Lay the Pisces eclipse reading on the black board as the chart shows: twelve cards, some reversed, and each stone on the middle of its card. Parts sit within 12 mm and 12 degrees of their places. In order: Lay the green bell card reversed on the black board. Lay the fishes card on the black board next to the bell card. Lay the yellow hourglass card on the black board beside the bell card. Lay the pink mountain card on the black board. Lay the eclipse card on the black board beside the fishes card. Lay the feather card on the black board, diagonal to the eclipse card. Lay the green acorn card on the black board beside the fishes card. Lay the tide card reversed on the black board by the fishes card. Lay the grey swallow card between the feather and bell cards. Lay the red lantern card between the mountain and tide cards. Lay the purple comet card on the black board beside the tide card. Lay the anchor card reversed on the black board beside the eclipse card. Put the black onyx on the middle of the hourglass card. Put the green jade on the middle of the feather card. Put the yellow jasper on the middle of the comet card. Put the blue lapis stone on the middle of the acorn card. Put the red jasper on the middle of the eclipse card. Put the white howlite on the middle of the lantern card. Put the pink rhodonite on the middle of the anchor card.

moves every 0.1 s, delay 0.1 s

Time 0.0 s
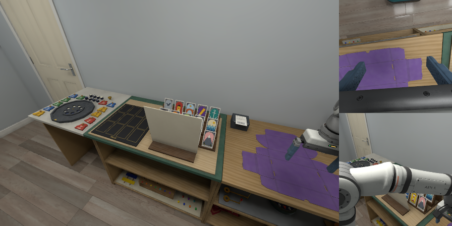C534 R625605326501600500409501541110e565519260 E524535

hold
R500497500
R500491500e500492500
R500484500e500483500
R500477500e500478500
R500474500e499478499
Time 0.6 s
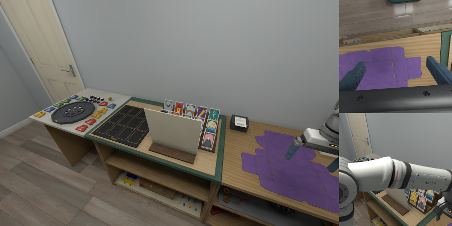C534 R625604326501600500409501541110e564519260 E524535

R500476500e499479499
R500480500e500480500
R500481500e500480500
R500480500e500480500
R500480500e500480500
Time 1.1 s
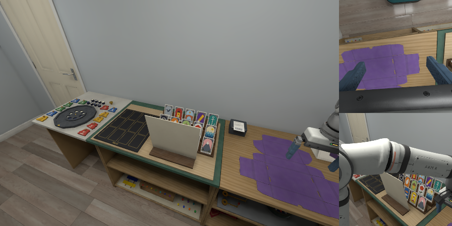C534 R625603326501600500409501541110e564519259 E524535

R500483500e501480501
R500489500e501483501
hold
hold
hold
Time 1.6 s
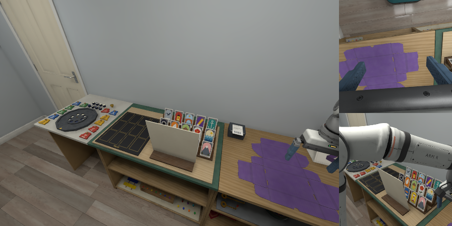C534 R625605326501600500409501541110e565519260 E524535

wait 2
B500500502
B500500507
B500500516
B500500528
R499500500 B500500540
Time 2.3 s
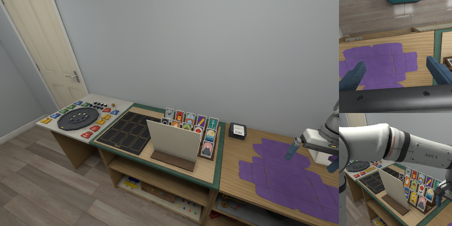C534 R625605326501600501409500541110e564519260 E524535

B500501551
R499500501 B500501563
B500501573
B501502582
B501503590
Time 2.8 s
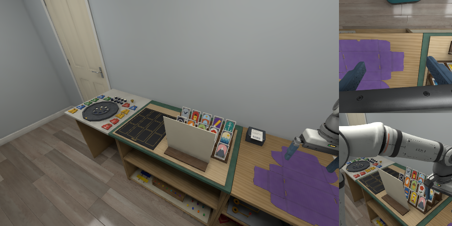C534 R624605326501600501409500541110e564519260 E524535

R499500501 B501503597
B500504605
B501506608
R499501502500499500500 B501506613
R500500500 B501507617
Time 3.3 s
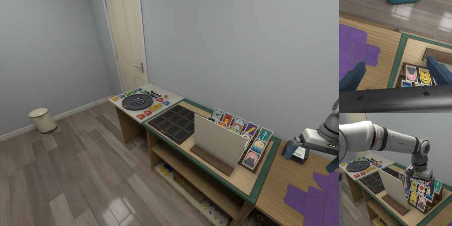C534 R624605326501600500409501541110e565519259 E524535

B502509616
B502511614
B501511612
B501512612
B504516606
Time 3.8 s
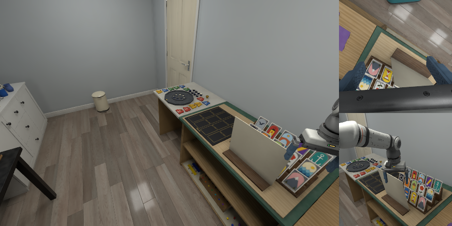C534 R624605326501600501408500540110e564519261 E524535

B505517593
B501512581
B502514577
B503519565
R496502508 B501516556
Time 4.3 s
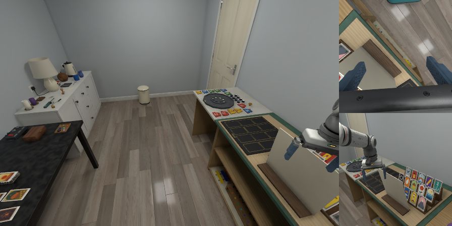C534 R624605326501600500408501540110e565519259 E524535

R503500497500501500500 B499515551
B500518541
B500519531
B499518524
R502499496 B498519514
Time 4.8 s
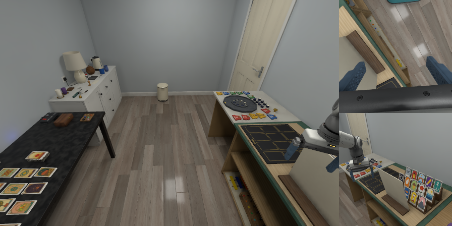C534 R624605326501600500409501541110e565519260 E524535

B500520507
R499500501 B505520506
B511520502
B517519495
B522519493
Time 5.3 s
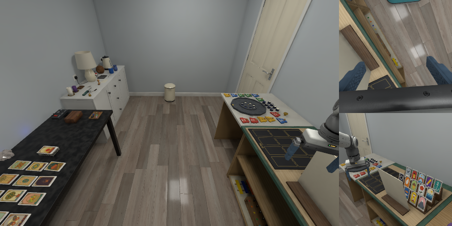C534 R624605326501600501409501541110e564519260 E524535

B527518494
B532518495
B536517496
B540517498
B543517500
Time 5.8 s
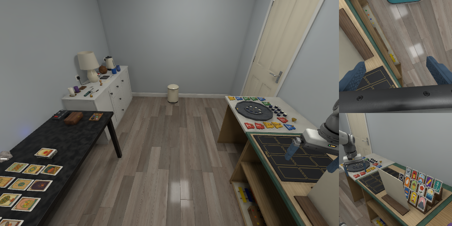C534 R624605326501600501409501541110e564519260 E524535

B546516502
R501500500 B548516503
B549516503
B549515503
B549515503
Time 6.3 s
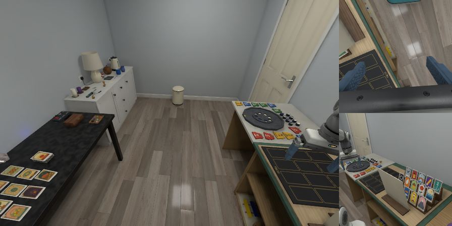C534 R625605326501600500409501541110e564519260 E524535

B548515504
B546515503
B543515502
B540515501
B536515500
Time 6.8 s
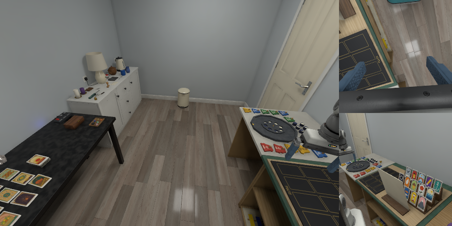C534 R625605326501600500409501541110e564519260 E524535

B532515498
B527515495
B521515493
B515515491
B510516489
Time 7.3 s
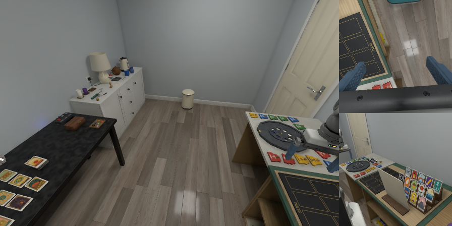C534 R625605326501600500409501541110e564519259 E524535

B504516487
B499516484
B498516481
B500515477
B502515468
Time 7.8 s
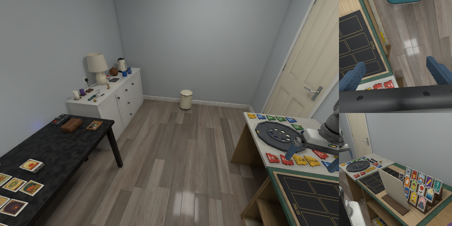C534 R625605326501600501409501541110e565519260 E524535

R501501501 B503515455
B505514442
R500500498 B507513430
B509513418
R501500500 B510512407
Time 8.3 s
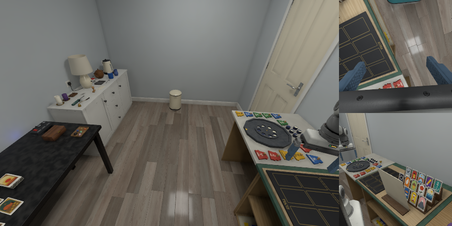C534 R625605325501600500409501541110e564519260 E524535

B512511395
R501500499500501500500 B513509384
B514508377
B515506371
B516503368
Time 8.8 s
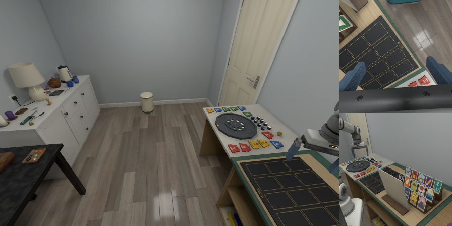C534 R625605325501600500409501542110e565519260 E524535

B517502363
R502501500 B516502361
B518497365
B521493371
B518496375
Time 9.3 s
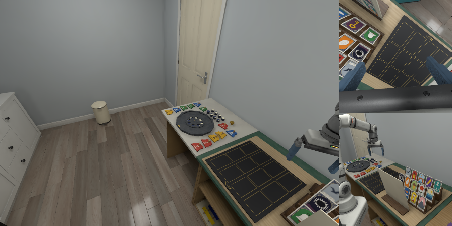C534 R625605325501600500409501542110e563519259 E524535

B516496379
B521488400
B522486416
R505504503 B516493429
B516490434
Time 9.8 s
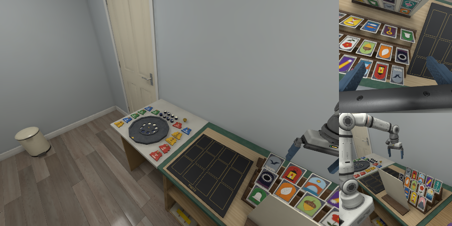C534 R625606325500600500409500542110e564519260 E524535

B516484453
B511487458
R497499500500499500500 B507488459
B506485466
R503501501 B504483472
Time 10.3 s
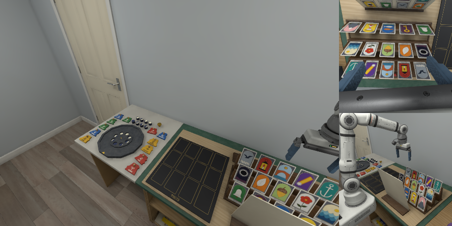C534 R625604325501600501409501541110e566519260 E524535

B501484474
B500483478
hold
hold
hold
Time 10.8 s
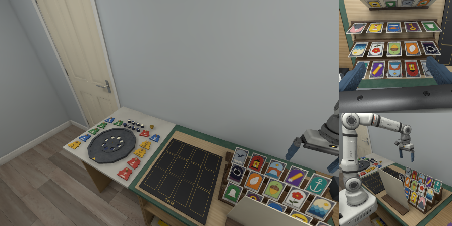C534 R625605325501600501409500541110e564519260 E524535

hold
hold
hold
hold
hold
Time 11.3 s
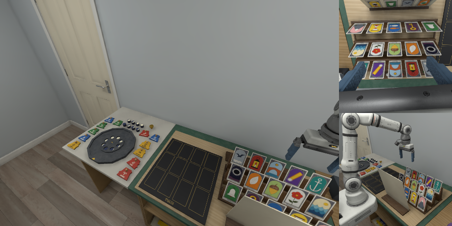C534 R625605325501600501409501541110e565519260 E524535

hold
hold
B500500500 E499501
E483509
E456524
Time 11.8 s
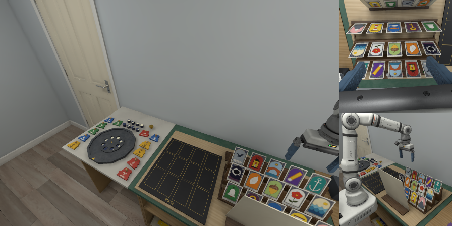C535 R623605327501600501408501540110e564518261 E523535

E427539
E414546
E422541
E449527
hold
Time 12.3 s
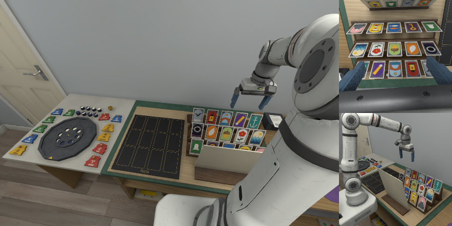C546 R579601367501600501400501503110e548514284 E502547

hold
hold
hold
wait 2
R498500502501505500500
R496499505502512500500
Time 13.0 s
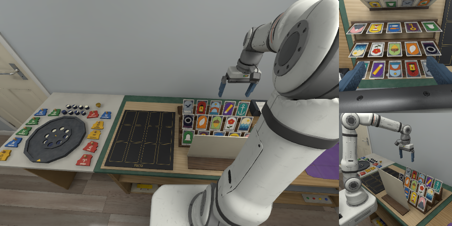C547 R574600370501600501400501501110e546514285 E500548

R493498509504521499500
R491498512505529498500
R489498515506536498500
R489497517506539497500
R489497517506541495500
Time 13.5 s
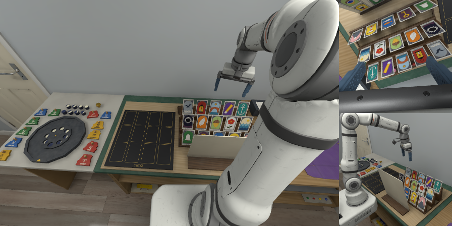C547 R569599376506599508413501549110e544514286 E500548

R489497516506541494500
R489497515505541494500
R489497514504542494500
R489498514502542493500
R489497514501541492500
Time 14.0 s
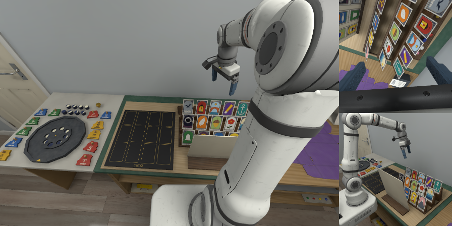C547 R563598385523597506472501596110e542516294 E500548

R488497513500541492500
R488497512500541492500
R487497512499541492500
R486497512497542493500
R486497512496542494500
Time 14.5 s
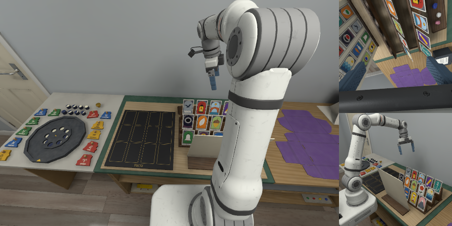C547 R557596392533593482547500588110e539524314 E500548

R485497511495540494500
R485497510494537495500
R486497509495533496500
R491498507496525498500
R494499504497516499500
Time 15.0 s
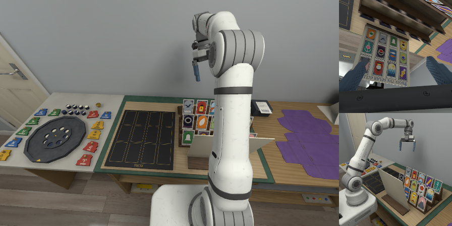C547 R549594397518587455593500538110e539537332 E500548

R497499501
R499500500500502500500
hold
hold
R500503498501495500469
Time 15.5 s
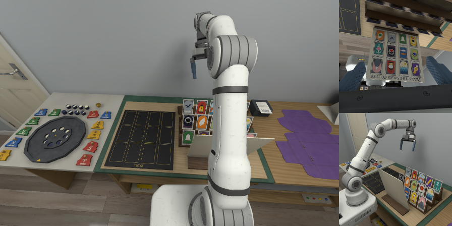C547 R548594398514587452596500528110e539539334 E500548

R499508496502488501500
R497515492503479502500
R497522490504471502500
R496527488505465503500
R495530487505462505500
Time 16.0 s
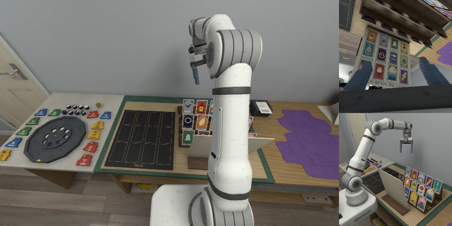C547 R547603395527589464580500560079e535530323 E500548

R494531486504460506500
R493531487504460506500
R492530487503460506500
R492530487502460507500
R492531487501460507500
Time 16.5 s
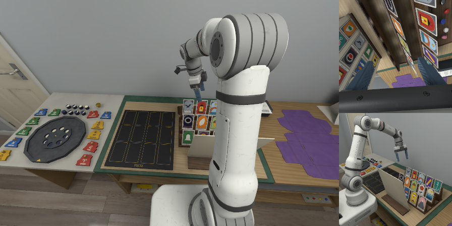C547 R543619388534594494517500599079e534522308 E500548

R491531486500460507500
R490530485498460507500
R490530485497461507500
R490531485496460506500
R490531484496460506500
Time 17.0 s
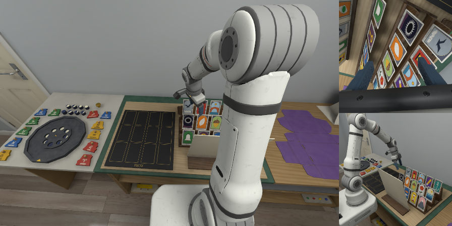C547 R538636380519598512445500583079e535519303 E500548

R490530483495460505500
R491530483494460504500
R491528483494463503500
R492524485495467503500
R494518489496475502500
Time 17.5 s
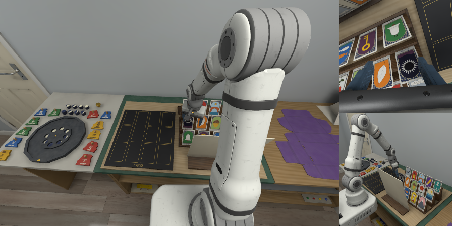C547 R533652371503599510404500526079e536522308 E500548

R497511493498484501500
R498505496499493500500
hold
R500500500
R500500501500500500500
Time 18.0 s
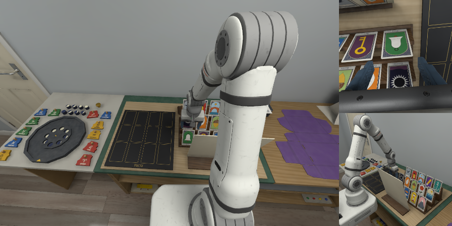C547 R531657368500600507400500506079e536523310 E500548

hold
R499505500
R499512499
R499518500499500500500
R499520500
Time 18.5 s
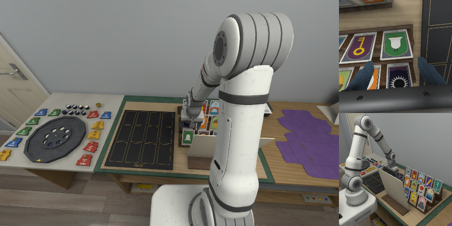C547 R531660368500600507400500506079e535525315 E500548

R499516500
R500511500
R500506500
hold
hold
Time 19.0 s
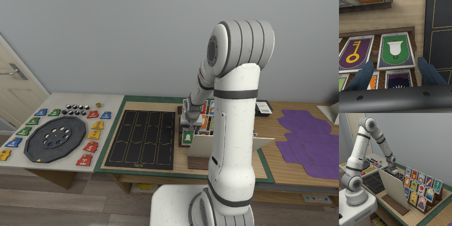C547 R531667368500600506400500506079e534528319 E500548

hold
R500499500500500500490
hold
hold
hold
R501498500
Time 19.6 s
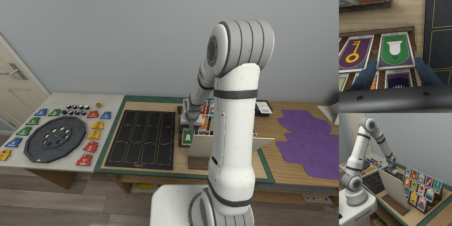C547 R531667368500600507400500506070e534528319 E500548

R500495500
R497490499499497500500
R492487497498491500500
R485489494497483500500
R477493491495474500500
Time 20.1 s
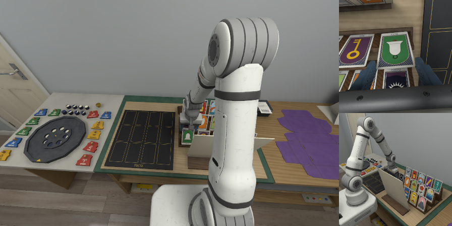C547 R528662368500600505400500497070e533525315 E500548

R470497488493467499500
R467500487492462497500
R466501487492460496500
R466501487492460495500
R467501487493460494500
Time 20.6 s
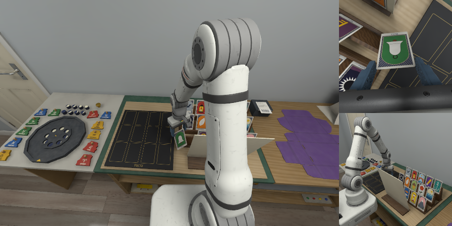C547 R512661361506600493423500436070e522527315 E500548

R467502488495459494500
R467501489496460493500
R467501490497460492500
R467501491498460492500
R466501492500460492500
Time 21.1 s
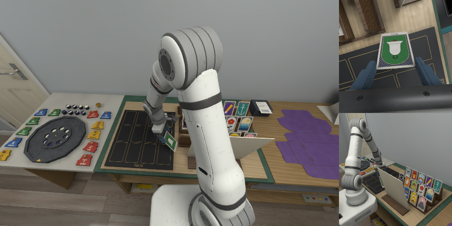C547 R494662355526597497490500401070e506530312 E500548

R466502492502460492500
R465503492503460492500
R464504493504460493500
R464506494505460493500
R463508493506460494500
